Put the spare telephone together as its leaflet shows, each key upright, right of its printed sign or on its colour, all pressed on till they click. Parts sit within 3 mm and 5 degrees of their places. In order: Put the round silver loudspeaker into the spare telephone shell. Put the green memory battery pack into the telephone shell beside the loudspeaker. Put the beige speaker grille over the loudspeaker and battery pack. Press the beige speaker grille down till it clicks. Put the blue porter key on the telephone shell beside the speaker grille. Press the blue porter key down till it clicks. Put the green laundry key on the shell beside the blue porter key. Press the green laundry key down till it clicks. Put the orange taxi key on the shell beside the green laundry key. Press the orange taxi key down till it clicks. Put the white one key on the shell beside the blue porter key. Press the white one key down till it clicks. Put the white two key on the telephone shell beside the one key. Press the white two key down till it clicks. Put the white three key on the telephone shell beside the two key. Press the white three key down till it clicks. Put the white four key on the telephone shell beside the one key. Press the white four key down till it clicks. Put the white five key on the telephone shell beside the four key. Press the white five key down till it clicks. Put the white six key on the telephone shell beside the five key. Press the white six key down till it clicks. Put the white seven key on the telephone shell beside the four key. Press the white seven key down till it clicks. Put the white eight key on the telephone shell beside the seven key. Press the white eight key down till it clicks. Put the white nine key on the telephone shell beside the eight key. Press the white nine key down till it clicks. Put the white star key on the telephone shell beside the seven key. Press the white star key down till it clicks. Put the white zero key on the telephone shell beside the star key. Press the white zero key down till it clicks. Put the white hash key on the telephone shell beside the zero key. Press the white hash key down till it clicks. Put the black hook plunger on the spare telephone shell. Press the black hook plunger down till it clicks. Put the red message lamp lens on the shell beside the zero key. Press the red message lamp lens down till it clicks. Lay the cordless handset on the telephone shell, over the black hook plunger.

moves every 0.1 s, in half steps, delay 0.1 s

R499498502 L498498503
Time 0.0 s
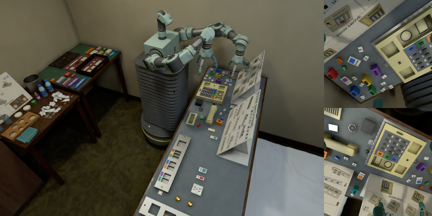C546 R565713554500600500551500586142t500418647i571541647m429541647e511676515 L628741574500600500449500414142t500582647i571459647m429459647e602688639

R486492479494488498500 L488484506500482500500
R468484443486472495500 L471464508500456500500
R448476406477454490500 L454444511500432500500
R433470379471440488500 L443432512500418500500
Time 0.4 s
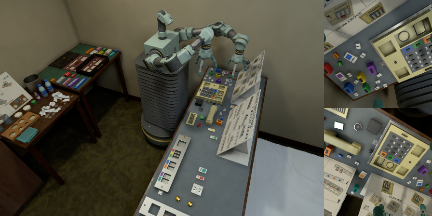C546 R562712549502600496544503590142t500418647i571541647m429541647e508674514 L626738574500600500461500408142t500582647i571459647m429459647e601686640

R427468365467434490500 L440430513500414500500
R426468359464432495500 L442430514500412500500
R428468360460432497500 L444432515500412500500
R428468360457432500500 L444432515500412500500
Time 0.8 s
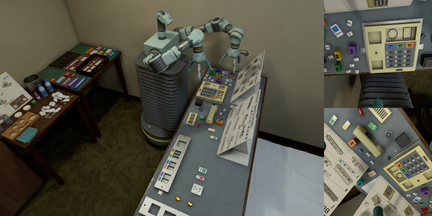C546 R551707526512597481509518598142t500418647i571541647m429541647e487671508 L617727576500600500508500400142t500582647i571459647m429459647e600680644

R428466360456434505500 L444432515500412500500
R426466359454434508500 L443432512499412502500
R425466361453436509500 L445432513499412502500
R428468360452438511500 L444432515499412502500
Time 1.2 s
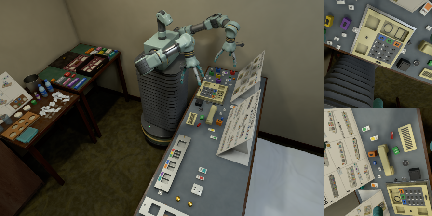C546 R538701499522590462469543584142t500418647i571541647m429541647e461673505 L607714578500600499560499420142t500582647i571459647m429459647e597672646

R428468360449440514500 L444432515502414501500e480470497
R428468360447442517500 L444432515502414501500
R428468360447444520500 L456446512502430501500
R428468360446446522500 L471466508500456500500
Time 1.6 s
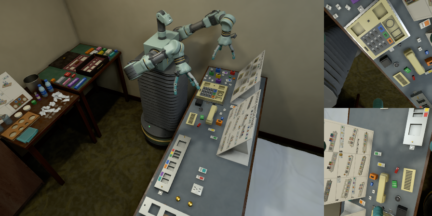C546 R528697478529580448443558558142t500418647i571541647m429541647e449678504 L599705579500600500588500453142t500582647i571459647m429459647e595668647

R428468360444448525500e443570492 L488484506
R428468360442450527500e452576491
R426468359441454528500e462576491
R426468359442458531500
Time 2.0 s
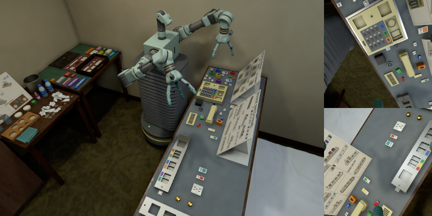C546 R515691451538565434421560515142t500418647i571541647m429541647e437692503 L596702580500600500594500465142t500582647i571459647m429459647e593666647

R429470369443464529500
R437474385448468529500
R454480418462478521500
R474486455476488512500
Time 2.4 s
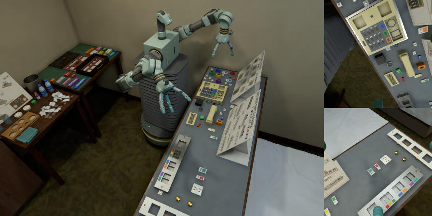C546 R505687430542551425413546483142t500418647i571541647m429541647e433700503 L596702580500600500594500465142t500582647i571459647m429459647e594665647

hold
hold
hold
R499496504500500500500
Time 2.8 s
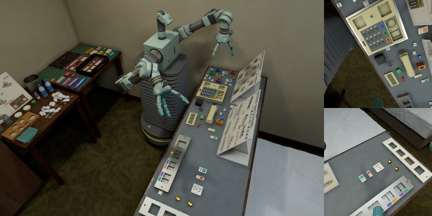C546 R504686428543549424413544479142t500418647i571541647m429541647e432701503 L597702580500600500594500465142t500582647i571459647m429459647e594665647

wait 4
R498494506
R500492507 L498496506
R500492507 L497496508
hold
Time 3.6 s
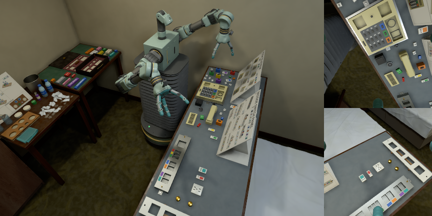C546 R504686428543549424413544479142t500418647i571541647m429541647e432701503 L596702580500600500594500465142t500582647i571459647m429459647e594665647

hold
hold
hold
B500500497
B501501489
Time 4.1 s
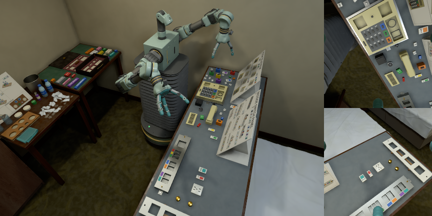C546 R504686428543549424413544479142t500418647i571541647m429541647e432701503 L596702580500600500594500465142t500582647i571459647m429459647e594665648

B503502476
B505503463
B506504451
B507505441
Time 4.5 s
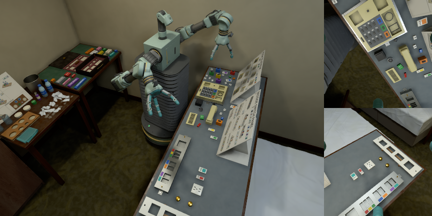C546 R488686428536549421411544486142t500418647i571541647m429541647e425701507 L593702572500600500590500457142t500582647i571459647m429459647e595665641

B508506433
B509506428
B509506424
B509506421
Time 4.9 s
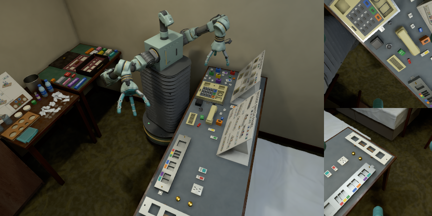C546 R451686432520549415410544504142t500418647i571541647m429541647e405701521 L582702552500600500580500440142t500582647i571459647m429459647e598665620

B509506421
B509506425
B508506430
B507505437
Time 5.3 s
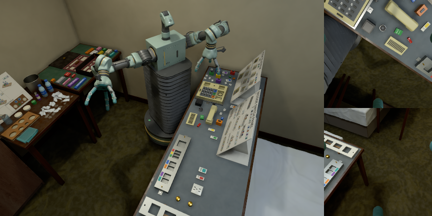C546 R410686445500549413414544524142t500418647i571541647m429541647e386701543 L565702533500600500564500423142t500582647i571459647m429459647e596665596

B507505446
B505504457
B504503469
B502501482
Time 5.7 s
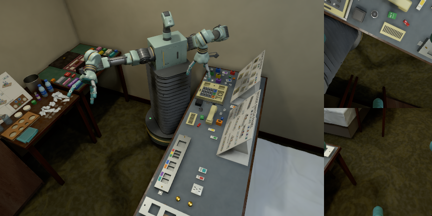C546 R384686460486549414418544538142t500418647i571541647m429541647e374701563 L551702522500600500551500414142t500582647i571459647m429459647e590665577

hold
hold
hold
hold
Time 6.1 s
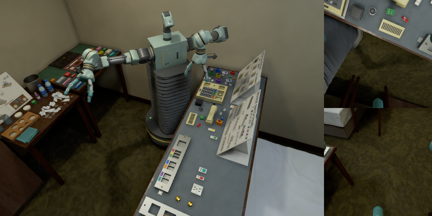C546 R382686462485549414419544539142t500418647i571541647m429541647e373701565 L549702522500600500550500414142t500582647i571459647m429459647e590665576

hold
hold
hold
L507536508500502500500t500497500i498501500m502501500
L513576510500506500500t500489500i490506500m510506500
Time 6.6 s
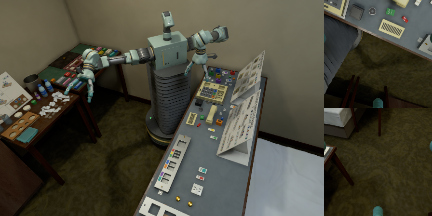C546 R382686462485549414419544539142t500418647i571541647m429541647e373701565 L550702522500600500550500414142t500582647i571459647m429459647e590665576

L520618513500508500500t500488500i490506500m510506500
L525638514500510500500t500490500i490505500m510506500
L524648515499510502500t500493500i491505500m509505500
L522652517499510502500t500494500i490506500m510506500
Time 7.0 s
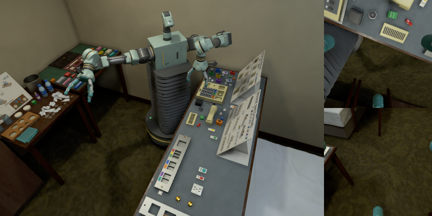C546 R382686461485549414419544539142t500418647i571541647m429541647e373701565 L553721523500600500547500411121t500569647i559466647m441466647e601680573

L522652517500510500500t500495500i491506500m510505500
L522652517500510500500t500494500i491506500m510505500
L524652515500510500500t500493500i490506500m510506500e536614495
L524652515500510500500t500492500i490505500m510506500e533614500
